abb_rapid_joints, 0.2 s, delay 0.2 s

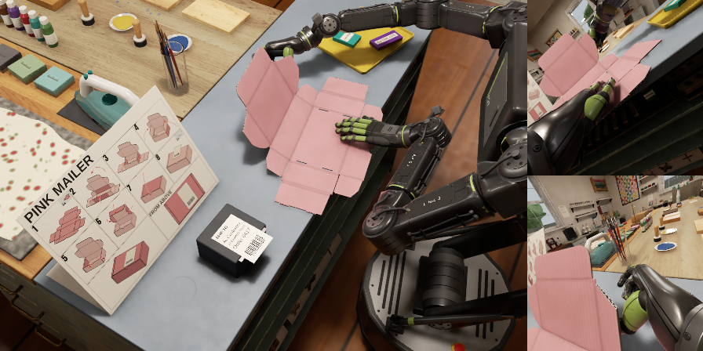R joints 58 43 -64 73 108 -23 20, 653 -152 939, 13 84 -53, 99 -8 11, 27, tips 14 18 106, 16 77 108, 6 44 74, -10 40 66, -21 39 60. L joints 45 12 -95 120 -9 -97 83, 338 -74 820, 27 -7 -96, -93 25 -28, 30, tips 55 -104 74, 27 -143 97, 4 -154 101, -18 -144 97, -40 -123 85. Torso joints 410. Base. Camera 341 941 1955, 18 -59 -79, -96 -28 -1
T_ROB_R: MoveAbsJ [58.1,42.6,-63.6,72.6,107.8,-23.5,19.7], vmax, fine, tool0;
T_ROB_R: g_MoveTo 27.5;
T_ROB_R: Set_thumb [14.2,17.9,106.2];
T_ROB_R: Set_index [16.3,77.1,107.5];
T_ROB_R: Set_middle [6.1,43.6,74.1];
T_ROB_R: Set_ring [-9.8,40.1,66.3];
T_ROB_R: Set_little [-21.5,39.0,59.6];
T_ROB_L: MoveAbsJ [44.6,11.8,-94.9,120.1,-9.4,-96.8,82.8], vmax, fine, tool0;
T_ROB_L: g_MoveTo 29.9;
T_ROB_L: Set_thumb [55.3,-103.8,74.1];
T_ROB_L: Set_index [26.6,-143.3,96.6];
T_ROB_L: Set_middle [3.8,-154.1,100.7];
T_ROB_L: Set_ring [-17.7,-144.1,96.7];
T_ROB_L: Set_little [-39.8,-122.5,85.4];
Set_torso [409.7];
Set_base [0.0,0.0,0.0];

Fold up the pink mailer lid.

T_ROB_R: MoveAbsJ [65.2,48.5,-76.5,84.3,97.4,-25.4,48.8], vmax, fine, tool0;
T_ROB_R: g_MoveTo 28.5;
T_ROB_R: Set_thumb [18.9,16.0,106.3];
T_ROB_R: Set_middle [6.1,43.6,74.2];
T_ROB_R: Set_ring [-9.9,40.1,66.4];
T_ROB_R: Set_little [-21.2,39.0,60.0];
T_ROB_L: MoveAbsJ [44.4,12.0,-93.2,118.5,-3.9,-95.5,81.5], vmax, fine, tool0;
T_ROB_L: g_MoveTo 15.0;
T_ROB_L: Set_index [27.7,-139.6,100.6];
T_ROB_L: Set_middle [5.8,-133.4,119.5];
T_ROB_L: Set_ring [-17.7,-144.4,97.2];
T_ROB_L: Set_little [-39.8,-122.7,85.3];
Set_base [-0.1,0.0,0.0];
